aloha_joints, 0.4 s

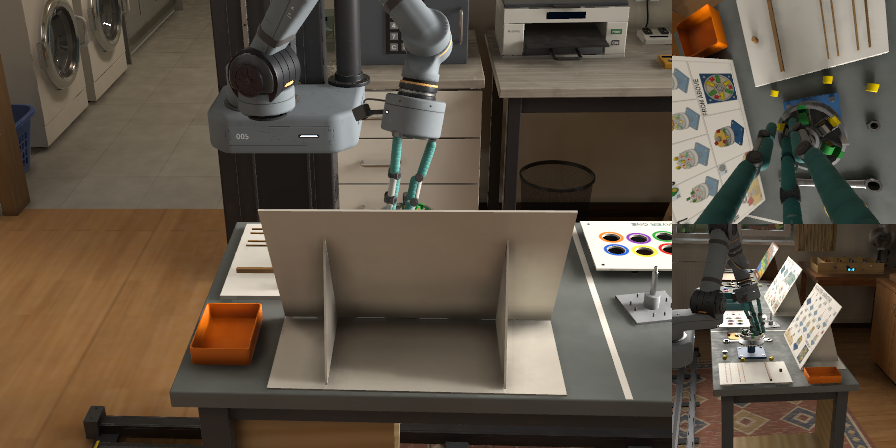R joints -14 -54 23 118 -42 53 -46, 422 283 913, 29 -17 -94, -84 -52 -17, 24. Torso joints 720. Base. Camera 1819 334 1593, -89 -10 -45, -9 100 -4
[-0.244, -0.934, 0.399, 2.052, -0.735, 0.933, -0.805, 0.18, 0.720, 0.000, 0.000, 0.000]

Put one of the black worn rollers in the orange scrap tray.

[-0.239, -0.942, 0.395, 2.061, -0.740, 0.920, -0.788, 0.11, 0.720, 0.000, 0.000, 0.000]
